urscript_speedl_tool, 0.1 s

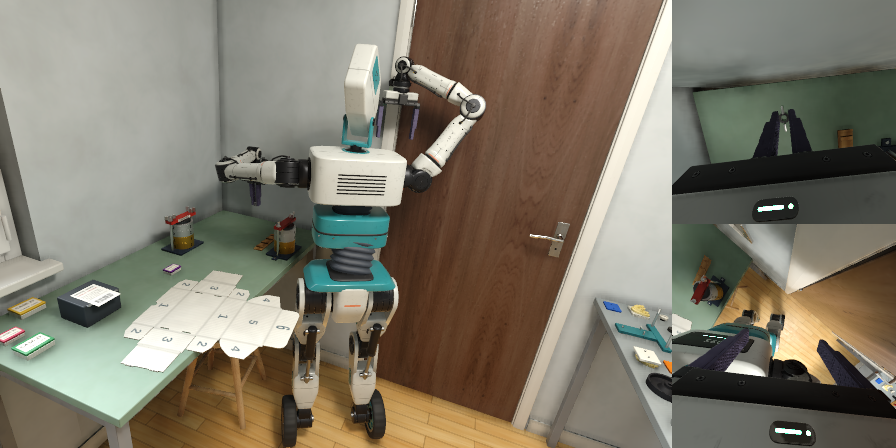R 256 223 1541, 0 100 0, 99 0 17, 128. L -346 652 1803, 3 99 14, 95 1 -32, 17. Base. Camera 1566, 3 38 93, 100 -9 0

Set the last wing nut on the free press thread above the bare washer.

speedl(in_tool([0.000, 0.000, 0.000, 0.00, 0.00, 0.00]), a=5) # right
rq_move(0) # right
speedl(in_tool([-0.057, 0.203, -0.116, -0.03, -0.01, 0.26]), a=5) # left
rq_move(236) # left
set_base([0.000, 0.000, 0.00])
